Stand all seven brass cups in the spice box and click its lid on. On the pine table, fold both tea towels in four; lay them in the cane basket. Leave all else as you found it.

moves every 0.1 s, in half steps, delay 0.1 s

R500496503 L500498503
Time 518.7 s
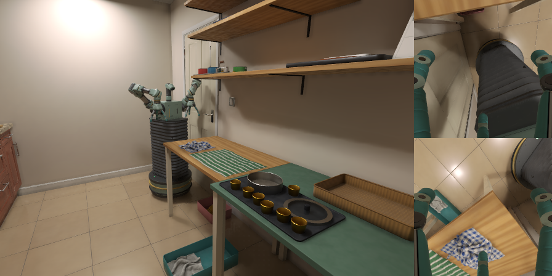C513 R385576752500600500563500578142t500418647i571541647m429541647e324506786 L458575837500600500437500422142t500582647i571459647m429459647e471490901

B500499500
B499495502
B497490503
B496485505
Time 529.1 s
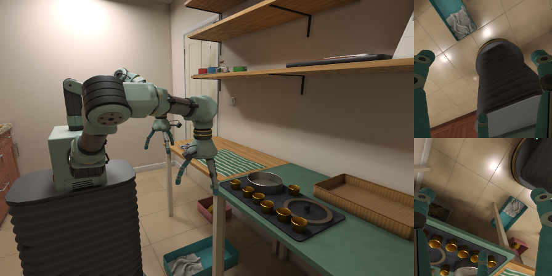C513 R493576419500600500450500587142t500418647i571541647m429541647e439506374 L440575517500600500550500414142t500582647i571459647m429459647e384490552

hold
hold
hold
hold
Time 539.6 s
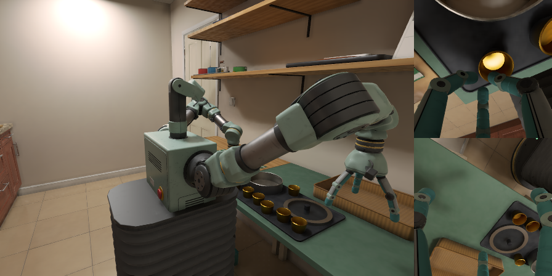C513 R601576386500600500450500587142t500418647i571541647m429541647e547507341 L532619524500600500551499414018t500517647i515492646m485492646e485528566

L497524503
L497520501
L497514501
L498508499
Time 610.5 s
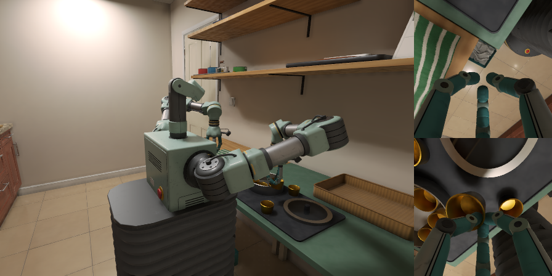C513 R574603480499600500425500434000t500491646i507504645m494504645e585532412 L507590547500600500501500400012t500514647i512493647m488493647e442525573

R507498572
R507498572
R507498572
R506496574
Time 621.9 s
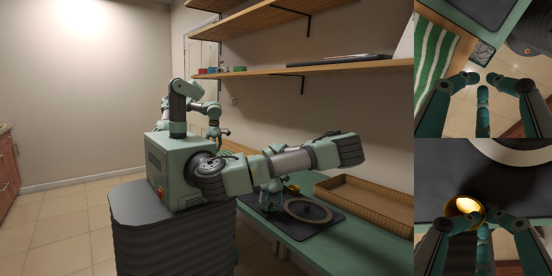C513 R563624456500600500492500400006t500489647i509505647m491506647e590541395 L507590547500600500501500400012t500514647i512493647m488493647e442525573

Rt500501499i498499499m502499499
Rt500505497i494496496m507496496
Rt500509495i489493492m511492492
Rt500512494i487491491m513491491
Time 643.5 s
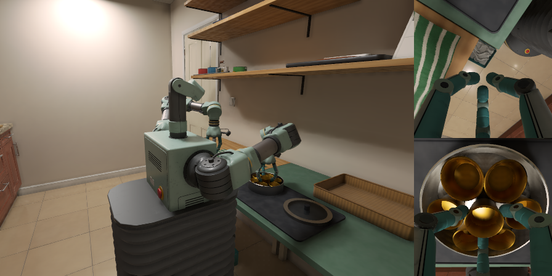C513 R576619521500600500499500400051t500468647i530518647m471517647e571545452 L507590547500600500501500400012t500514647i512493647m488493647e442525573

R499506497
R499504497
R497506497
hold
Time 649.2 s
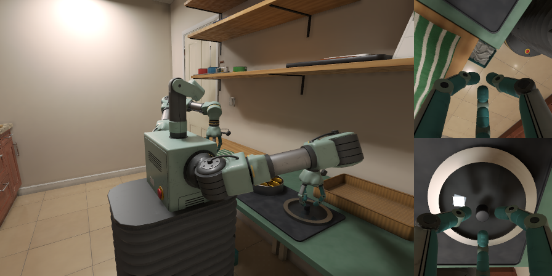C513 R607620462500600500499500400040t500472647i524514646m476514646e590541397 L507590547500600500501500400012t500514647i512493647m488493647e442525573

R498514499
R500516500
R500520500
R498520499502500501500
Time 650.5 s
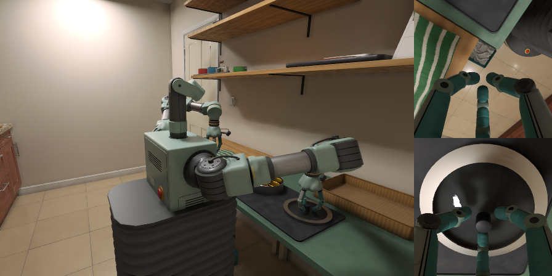C513 R607626463500600500499500400036t500475647i522513646m477513646e591545397 L507590547500600500501500400012t500514647i512493647m488493647e442525573

Rt500505500i497498500m504498500
Rt500505500i497498500m504498500
Rt500505500i497498500m504498500
Rt500505500i496498500m504498500
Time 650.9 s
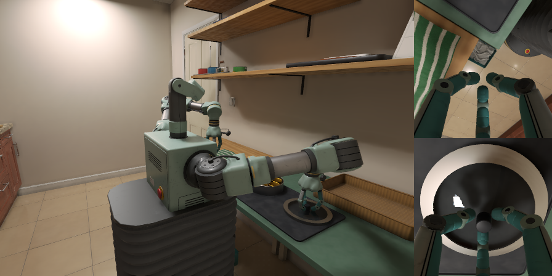C513 R607626463500600500499500400026t500480647i519511646m482511646e591545398 L507590547500600500501500400012t500514647i512493647m488493647e442525573

Rt500505500m504498501
Rt500506499i496498500m501499500
Rt500506500m499500500
Rt500505498i495497498m506496497
Rt500511494i486492492m516491491
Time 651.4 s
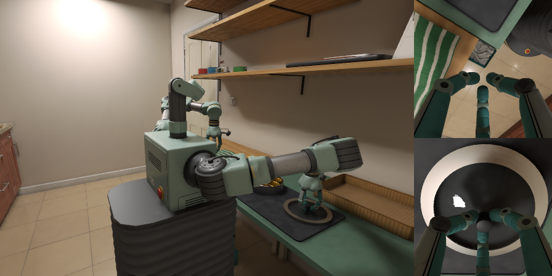C513 R607626463500600500499500400021t500485648i517510647m483510647e591545398 L507590547500600500501500400012t500514647i512493647m488493647e442525573

Rt500517490i478487486m524486485
Rt500513493i483490490m518490490
Ri484491491
hold
hold
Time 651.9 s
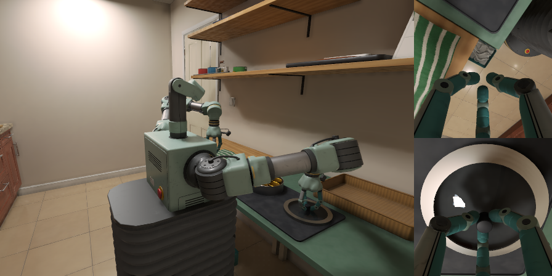C513 R607627463500600500499500400018t500486646i516509646m485509646e591545397 L507590547500600500501500400012t500514647i512493647m488493647e442525573

R499490497
R499482497
R499470497
R498458499
R498446499
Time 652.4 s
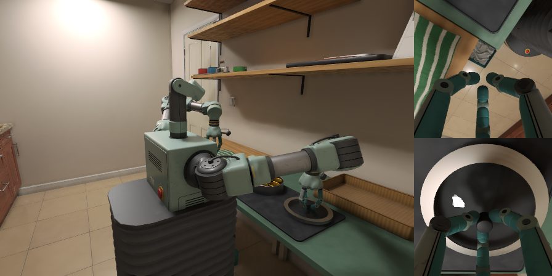C513 R607623463500600500499500400018t500486646i516509646m485509646e590543397 L507590547500600500501500400012t500514647i512493647m488493647e442525573

R498438499t500514492i481490489m520490489
R499434497t500516491i479488487m522489487
R496436498t500517490i477487485m524487485
R495440502
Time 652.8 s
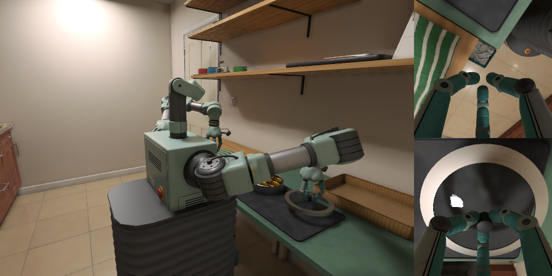C513 R607612463500600500499500400017t500486646i516509646m485509646e589537396 L507590547500600500501500400012t500514647i512493647m488493647e442525573

R492446510
R486462524
R478478538
R473490549
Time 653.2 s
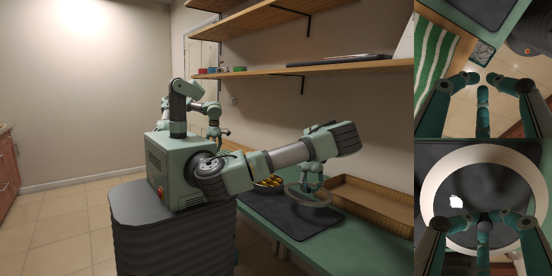C513 R605606466500600500499500400017t500486646i516509646m485509646e587533399 L507590547500600500501500400012t500514647i512493647m488493647e442525573

R470496552
R469498554501502498500
R469498554
R469496554
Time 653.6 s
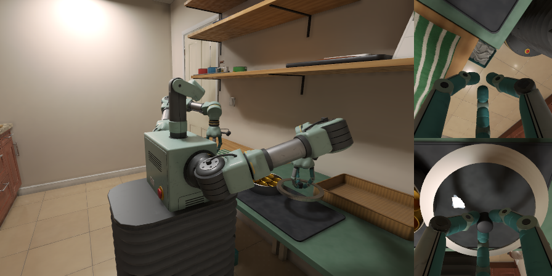C513 R600606476500600500498500400017t500486646i516509646m485509646e587533408 L507590547500600500501500400012t500514647i512493647m488493647e442525573

R469496554
R469498554
R469498554
R471498555
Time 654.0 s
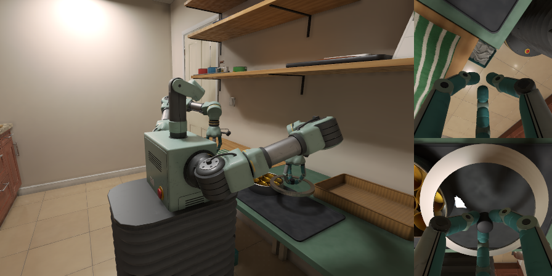C513 R595606486500600500498500400017t500486646i516509646m485509646e585534417 L507590547500600500501500400012t500514647i512493647m488493647e442525573

R469498554
R469498554
R470496552
R470496552
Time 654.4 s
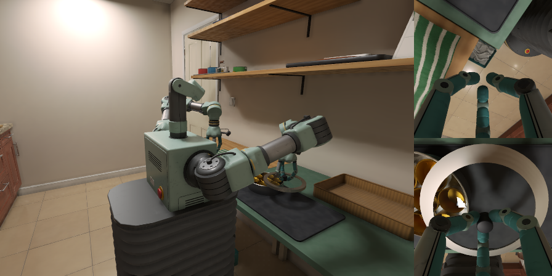C513 R590606496500600500498500400017t500486646i516509646m485509646e582534427 L507590547500600500501500400012t500514647i512493647m488493647e442525573

R470498552
R469498554t500516491i476488485m524488486
R469498554
R469496554
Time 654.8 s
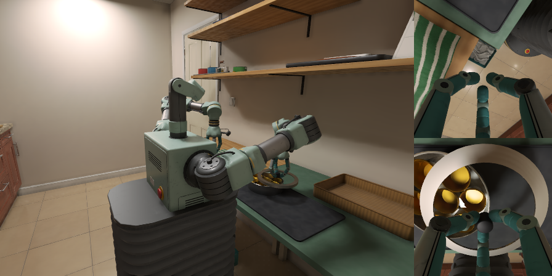C513 R585606506500600500498500400017t500486646i516510646m485509646e578535436 L507590547500600500501500400012t500514647i512493647m488493647e442525573

R470496552
R471496553
R472498551
R475502546
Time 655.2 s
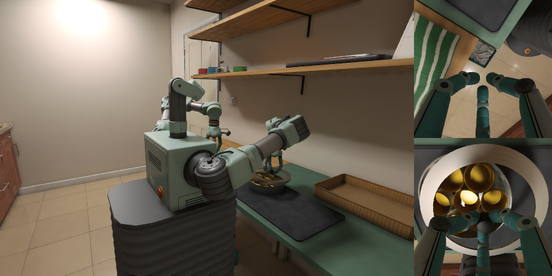C513 R580606516500600500498500400017t500486646i516510646m485509646e573537446 L507590547500600500501500400012t500514647i512493647m488493647e442525573

R479506535
R484512522
R491516511
R497516503
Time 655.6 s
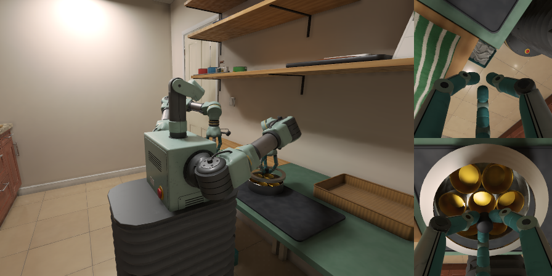C513 R577608521500600500498500400017t500486646i516510646m485509646e570539451 L507590547500600500501500400012t500514647i512493647m488493647e442525573

R498514499
hold
hold
hold
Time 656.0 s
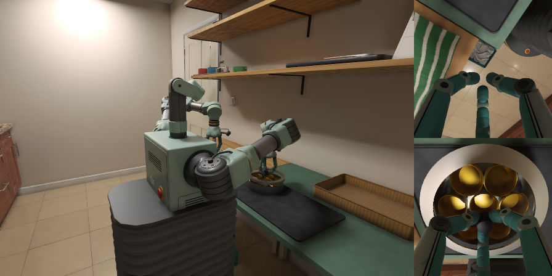C513 R577610522500600500498500400017t500486646i516510646m485509646e570541451 L507590547500600500501500400012t500514647i512493647m488493647e442525573

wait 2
R499498497
R497502497497500501500
R497504497
R497504497497500503500
R497504497
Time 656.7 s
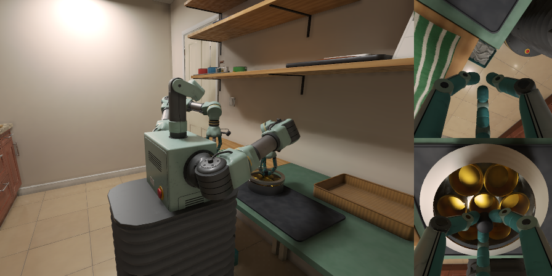C513 R577611522500600499498499400017t500486646i516510646m485509646e570541452 L507590547500600500501500400012t500514647i512493647m488493647e442525573

Ri475488484m525489485
R499502497
R499502497
R499502497
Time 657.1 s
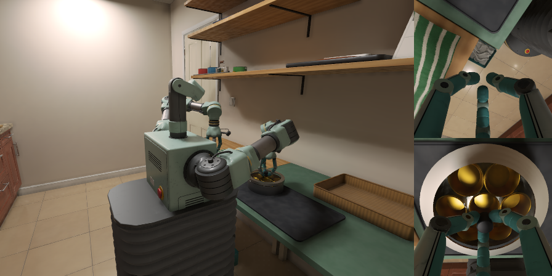C513 R577612522499600498498498400017t500486646i515510646m485510646e570542453 L507590547500600500501500400012t500514647i512493647m488493647e442525573

R497502497
R498502495
R498502495
R500502496
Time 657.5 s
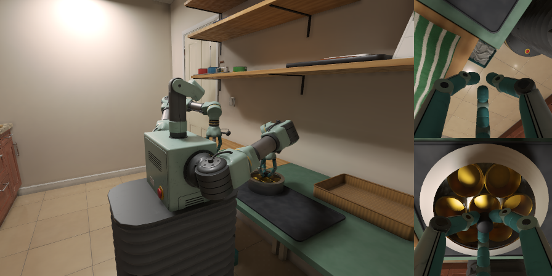C513 R576613522499600498498498400017t500486646i515510646m485510646e570543453 L507590547500600500501500400012t500514647i512493647m488493647e442525573

R499502497
R499502497
R499502497
R499502497
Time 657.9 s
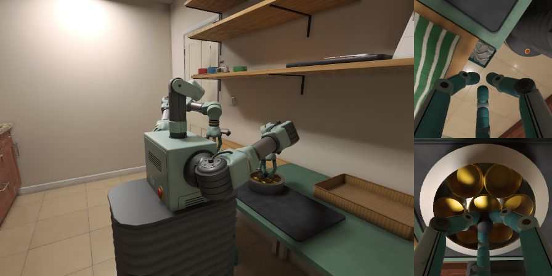C513 R577614522499600498498498400017t500486646i515510646m485510646e570543453 L507590547500600500501500400012t500514647i512493647m488493647e442525573

R500502496
R500502496
R500502496
R497502497
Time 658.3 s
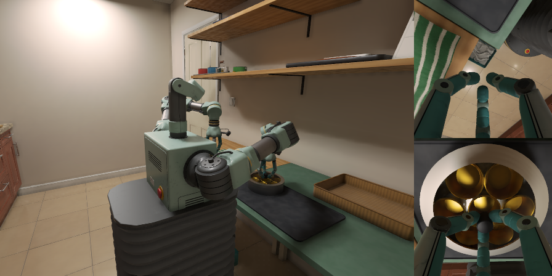C513 R577615522499600498498498400017t500486646i515510646m485510646e570544453 L507590547500600500501500400012t500514647i512493647m488493647e442525573

R497502497
R497502497
R497504497
R497506497t500515492
R499496497
hold
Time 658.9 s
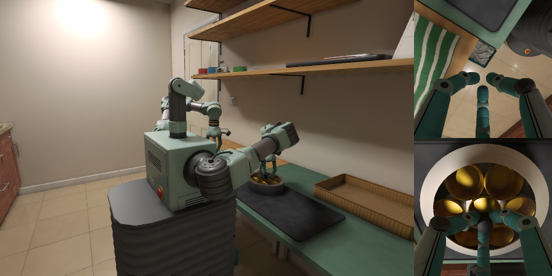C513 R577616522499600499498499400017t500486646i516510646m485510646e570544453 L507590547500600500501500400012t500514647i512493647m488493647e442525573

hold
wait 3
R498498495
R498502495
R498508495
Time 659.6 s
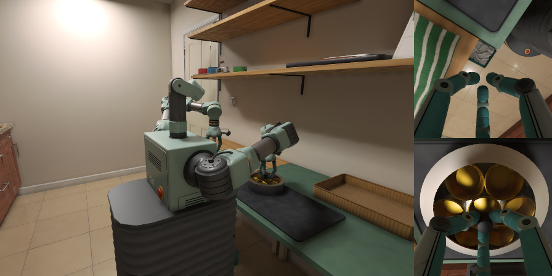C513 R577616522499600498498498400017t500486646i515510646m485510646e570544453 L507590547500600500501500400012t500514647i512493647m488493647e442525573

R498512495
R498516495
R498518495497500501500
R498520495
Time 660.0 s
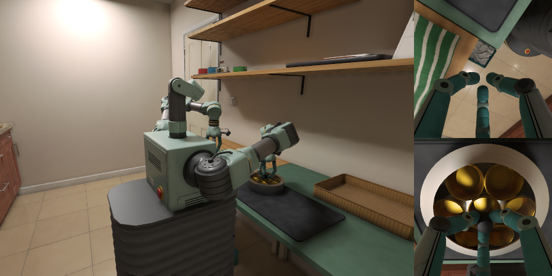C513 R577616522499600499498499400017t500486646i515510646m485510646e570545453 L507590547500600500501500400012t500514647i512493647m488493647e442525573

R498522495
Rt500517491i478486486m523486485
hold
hold
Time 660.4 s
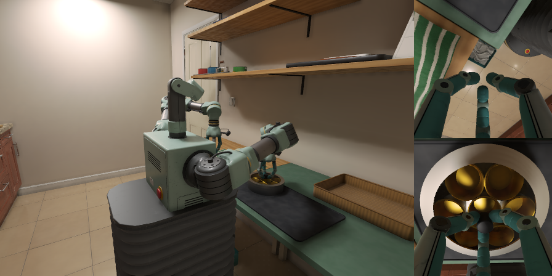C513 R577616522499600499498499400017t500486645i516510646m485510646e570545453 L507590547500600500501500400012t500514647i512493647m488493647e442525573

hold
R498522495
hold
hold
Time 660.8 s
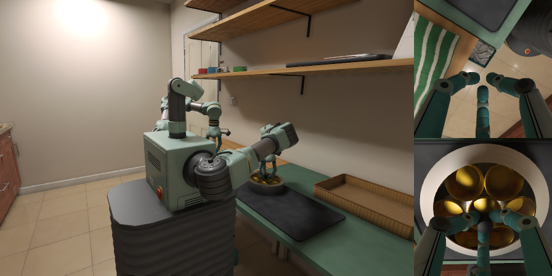C513 R577616522499600499498499400017t500486645i516510646m485509646e570545453 L507590547500600500501500400012t500514647i512493647m488493647e442525573

R499506497
R498512495
hold
R498510495
hold
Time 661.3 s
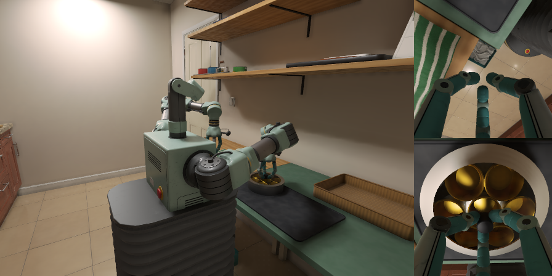C513 R577616522499600498498498400017t500486645i516509646m485509646e570545453 L507590547500600500501500400012t500514647i512493647m488493647e442525573

hold
hold
hold
hold
R498506495
R498502495
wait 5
R497500497
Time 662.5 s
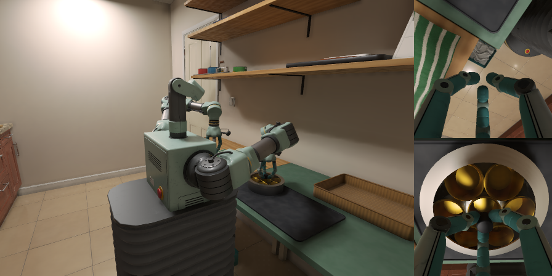C513 R577616522499600498498498400017t500486646i516509646m485509646e570544453 L507590547500600500501500400012t500514647i512493647m488493647e442525573

R497496497
R497492497
R497490497
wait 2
Rt500518490i477488486
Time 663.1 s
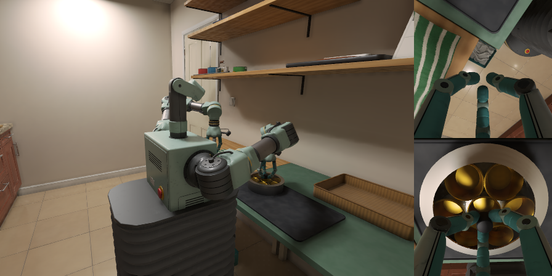C513 R577616522499600498498498400017t500486646i516509646m485509646e570544453 L507590548500600500501500400012t500514647i512493647m488493647e442525573

hold
R500492496
hold
hold
R499496497
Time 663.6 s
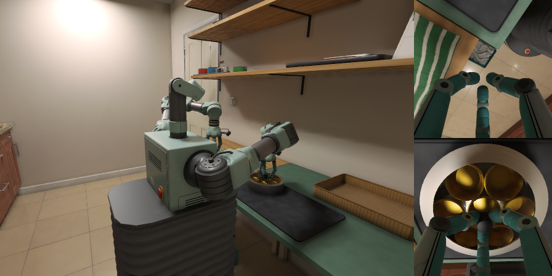C513 R577616522499600498498498400017t500486646i516509646m485509646e570544453 L507590547500600500501500400012t500514647i512493647m488493647e442525573

R499498497
R497500497
hold
R498498495
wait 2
R498500495t500509496i488493494m512493494
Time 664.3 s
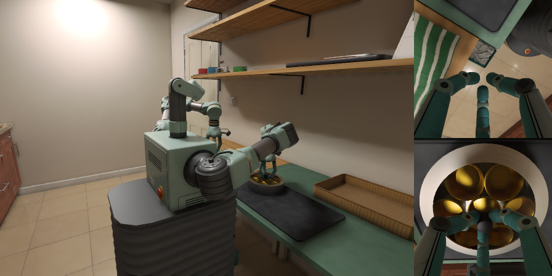C513 R577616522499600498498498400019t500485646i517510646m484509647e570544453 L507590547500600500501500400012t500514647i512493647m488493647e442525573

Rt500501500i499500500m501500500
Rt500498500i501501500m499501500
Rt500497500i502501500m498501500
Rt500496499i503502499m497502499
Rt500491500i506504500m494504500
R499500497t500489500i507504500m495503500
Rt500489502i506504501
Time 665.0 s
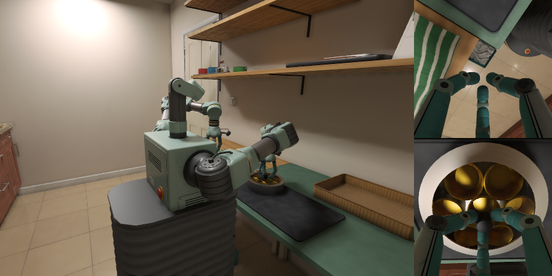C513 R577616521499600498498498400029t500480645i520512646m480512646e570544453 L507590547500600500501500400012t500514647i512493647m488493647e442525573

Rt500491501i505503501
Rt500495501i501501501
Rt500501500i497498499m504497499
Rt500508498i490494496m511494496
